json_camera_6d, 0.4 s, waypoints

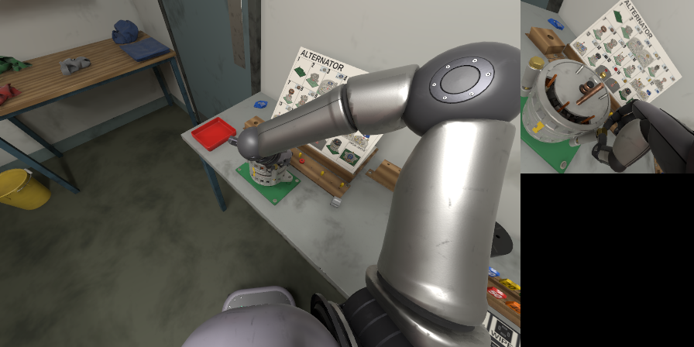R 51 -19 579, 0 58 81, 74 -54 39, 3, tips 15 26 90, 15 47 92, 5 36 57, -8 34 51. Base. Head -6 54. Camera 614, 0 -58 -81
{"arm": {"position": [0.051, -0.019, 0.579], "rotation": [-0.667, -0.605, 0.434, 0.745, -0.543, 0.388], "gripper": 0.003, "thumb": [0.015, 0.026, 0.090], "index": [0.015, 0.047, 0.092], "middle": [0.005, 0.036, 0.057], "ring": [-0.008, 0.034, 0.051]}, "base": [0.000, 0.000, 0.000], "head": [-0.098, 0.949]}

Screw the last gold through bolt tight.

{"arm": {"position": [0.049, -0.018, 0.579], "rotation": [0.088, -0.809, 0.581, 0.996, 0.067, -0.057], "gripper": 0.000, "thumb": [0.015, 0.032, 0.087], "index": [0.017, 0.040, 0.089], "middle": [0.006, 0.037, 0.054], "ring": [-0.008, 0.034, 0.048]}, "base": [0.000, 0.000, 0.000], "head": [-0.097, 0.948]}
